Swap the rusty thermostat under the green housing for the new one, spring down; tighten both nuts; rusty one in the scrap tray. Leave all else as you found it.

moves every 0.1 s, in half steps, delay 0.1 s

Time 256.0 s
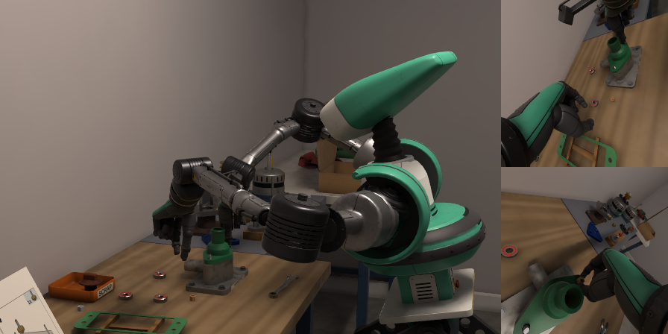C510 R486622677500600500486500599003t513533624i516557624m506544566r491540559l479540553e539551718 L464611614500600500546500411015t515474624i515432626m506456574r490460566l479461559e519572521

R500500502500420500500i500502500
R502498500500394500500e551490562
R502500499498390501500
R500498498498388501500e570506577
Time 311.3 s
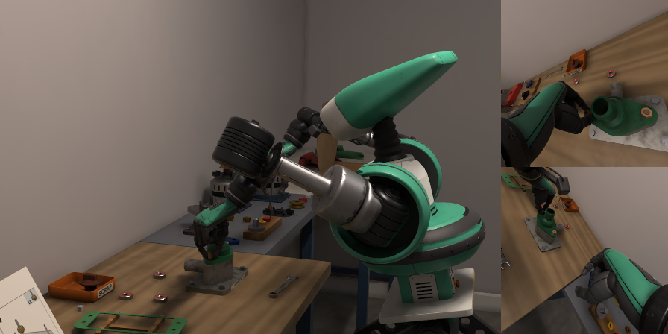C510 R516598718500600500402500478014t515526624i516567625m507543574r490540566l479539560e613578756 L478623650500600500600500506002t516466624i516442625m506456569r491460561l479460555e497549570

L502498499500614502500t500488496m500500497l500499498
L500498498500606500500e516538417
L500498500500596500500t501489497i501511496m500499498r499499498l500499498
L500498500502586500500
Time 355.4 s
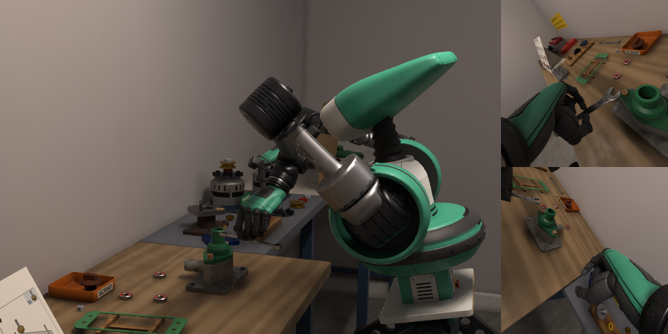C510 R516598718500600500403500478014t515526624i516567625m507543574r490540566l479539560e613578757 L500615639487599495560512579003t518467607i519444609m507455562r490457556l478458551e510532588

L500550500
L500536500
L502520499500500500500
hold
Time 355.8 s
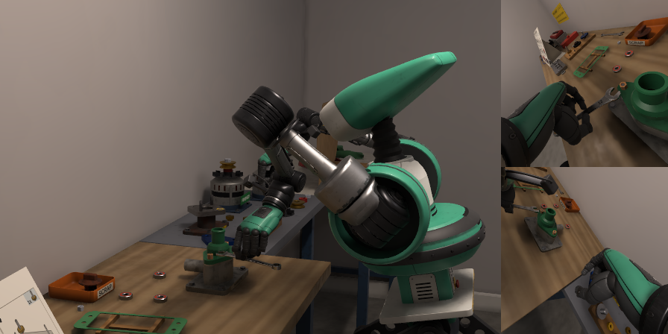C510 R516598718500600500403500478014t515526624i516567625m507543574r490540566l479539560e613579757 L499625639487599495557512581003t518467607i519444609m507455562r490457556l478458551e507536593

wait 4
L500498500
hold
hold
L498498500
L494500501
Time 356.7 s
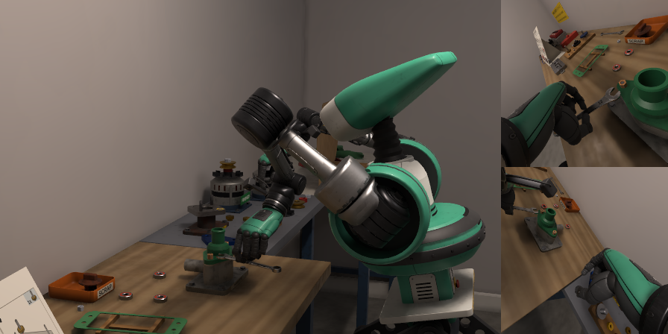C510 R516598718500600500403500478014t515526624i516567625m507543574r490540566l479539560e613579757 L499626638487599495557512581003t518467607i519444609m507455562r490457556l478458551e506537593

L492502500
L493500502
L493498502
L493498502
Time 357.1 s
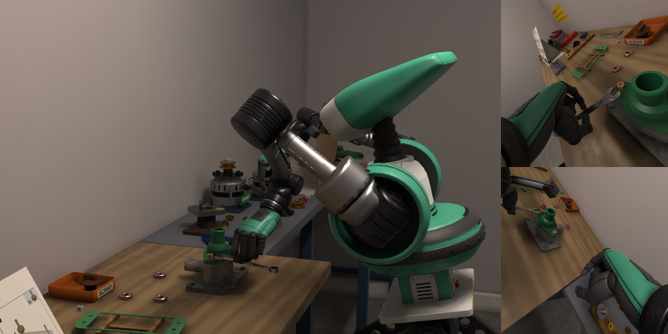C510 R516598718500600500403500478014t515526624i516567625m507543574r490540566l479539560e613579757 L498626639487599495557512581003t518467607i519444609m507455562r490457556l478458551e506537593

L494500501
L496500501
L498498501
L498498501
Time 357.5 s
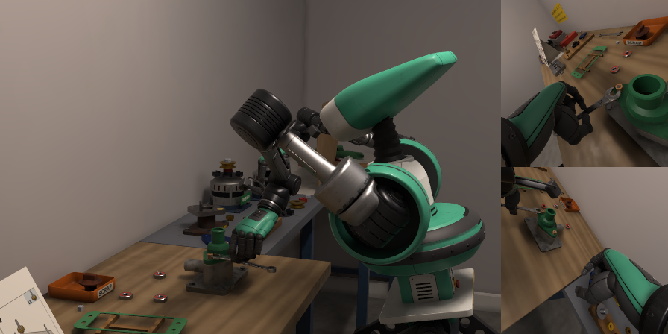C510 R516598718500600500403500478014t515526624i516567625m507543574r490540566l479539560e613579757 L497627639487599495557512581003t518467607i519444609m507455562r490457556l478458551e506537593

hold
L498500500
L498498500
L498498501
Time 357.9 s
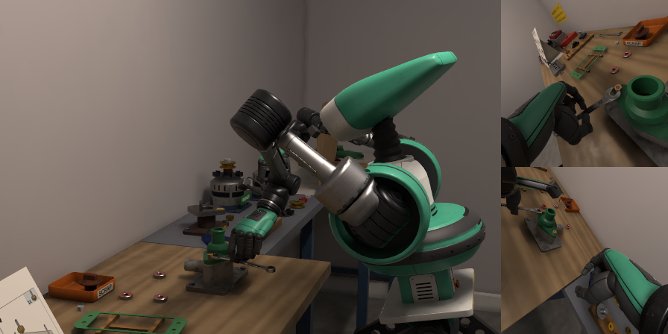C510 R516598718500600500403500478014t515526624i516567625m507543574r490540566l479539560e613579757 L496627639487599495557512581003t518467607i519444609m507455562r490457556l478458551e506537593

L498498501
L500500498
L502500499
hold
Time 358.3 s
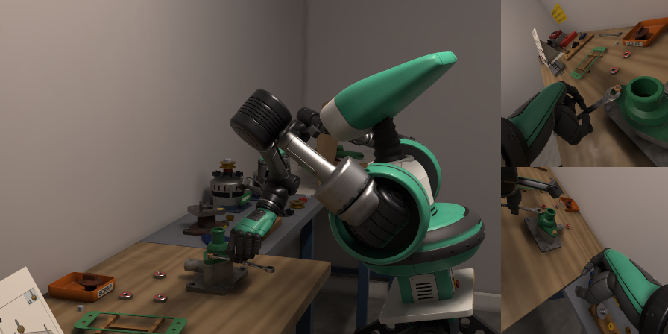C510 R516598718500600500403500478014t515526624i516567625m507543574r490540566l479539560e613579757 L496627639487599495557512581003t518467607i519444609m507455562r490457556l478458551e506537593

hold
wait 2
L504498499
L509498498
hold
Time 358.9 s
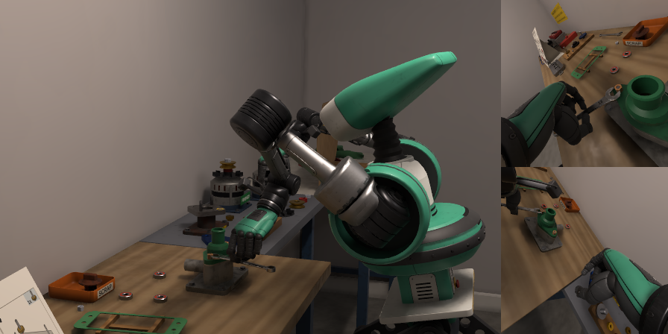C510 R516598718500600500403500478014t515526624i516567625m507543574r490540566l479539560e613579757 L497626639487599495557512581003t518467607i519444609m507455562r490457556l478458551e506537593

L502500499
hold
L500500500
hold
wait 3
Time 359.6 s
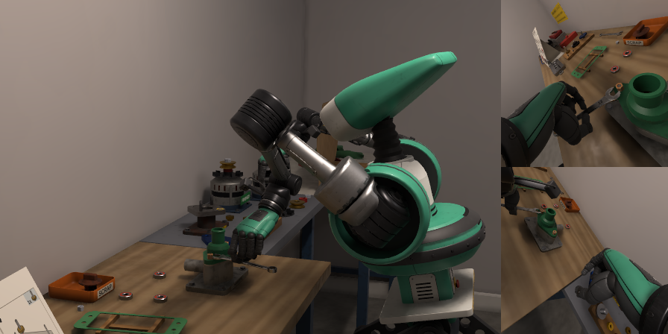C510 R516598718500600500403500478014t515526624i516567625m507543574r490540566l479539560e613579757 L497627639487599495557512581003t518467607i519444609m507455562r490457556l478458551e506537593

hold
L498498501
hold
L498500501
L498500500
L496498499
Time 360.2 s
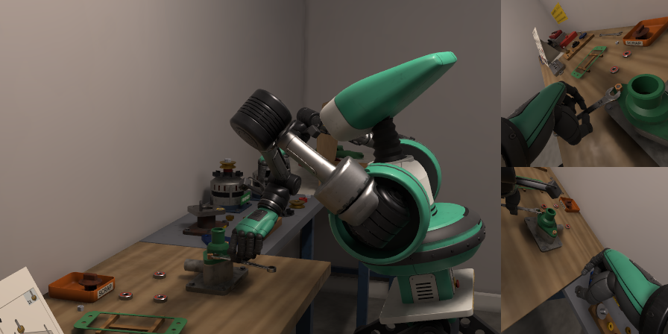C510 R516598718500600500403500478014t515526624i516567625m507543574r490540566l479539560e613579757 L497627639487599495557512581003t518467607i519444609m507455562r490457556l478458551e506537593

hold
L498498501
L498500501
hold
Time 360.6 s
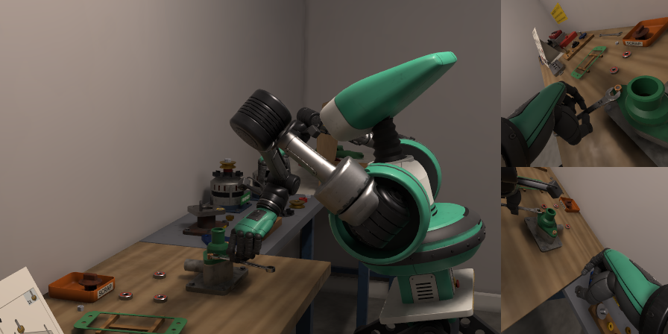C510 R516598718500600500403500478014t515526624i516567625m507543574r490540566l479539560e613579757 L496626639487599495557512581003t518467607i519444609m507455562r490457556l478458551e506537593

L498500500
L498498501
L496498501
L496500501
